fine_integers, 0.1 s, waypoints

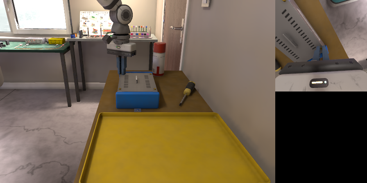R 444 495 71, 0 0 -100, -99 14 0, 7. Camera 754 -218 332, -29 86 -41, 95 32 2
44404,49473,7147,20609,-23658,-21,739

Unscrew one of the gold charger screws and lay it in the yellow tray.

44378,49570,7087,23836,-20452,-107,0
